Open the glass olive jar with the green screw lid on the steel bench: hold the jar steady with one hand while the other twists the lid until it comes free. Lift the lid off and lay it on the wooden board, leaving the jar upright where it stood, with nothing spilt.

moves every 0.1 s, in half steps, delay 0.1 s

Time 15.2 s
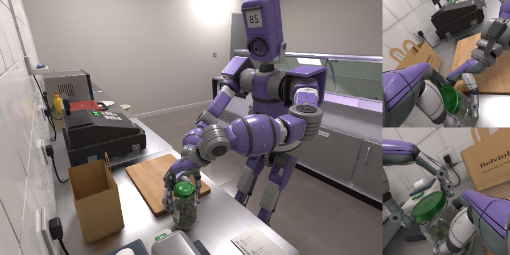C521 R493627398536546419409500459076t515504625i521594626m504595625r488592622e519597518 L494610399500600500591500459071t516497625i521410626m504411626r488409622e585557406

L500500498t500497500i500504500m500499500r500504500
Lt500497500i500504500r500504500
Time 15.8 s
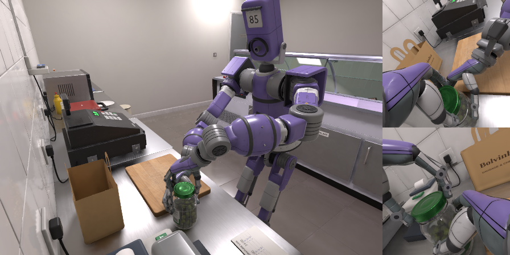C521 R493627398537546419409500459076t515504625i521594626m504595625r488592622e519597518 L494610399500600500592500461067t515494625i521414626m504411626r488416622e586557406

L498500498500450498500t502480498r500503499
L498498500500434500500t502479498i499512499m500507499
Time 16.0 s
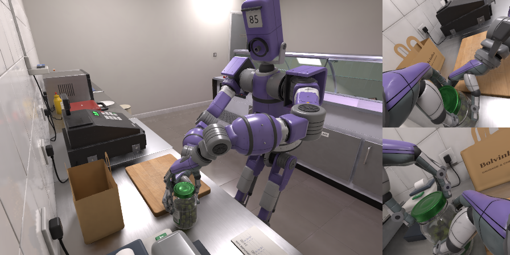C521 R493627398537546419409500459076t515504625i521594626m504595625r488592622e519597518 L494610399500600500596500471064t515493625i521416625m504413625r488417622e588555405

L498498500500428500500t501480498i499513499m500508499r500503500
Ri500481502 L498500500500422500500e504482499
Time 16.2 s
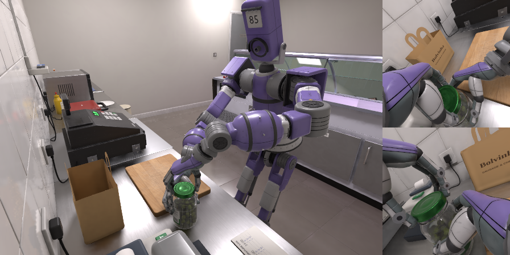C521 R493627398537546419409500459076t515504625i521594626m505595625r488592622e519598518 L493610399501600500600499494063t516492625i522415625m504412625r488417621e590552404

L498500500500416500500
L498498498500410500500
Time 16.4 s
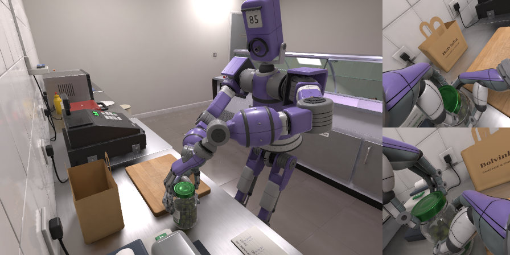C521 R494627398537546419409500458076t515504625i521595627m505595625r488592622e519598518 L493610399500600500598499522063t516492625i522415625m504412625r488417622e591550403

L496500498500410498500
L496500498500410498500
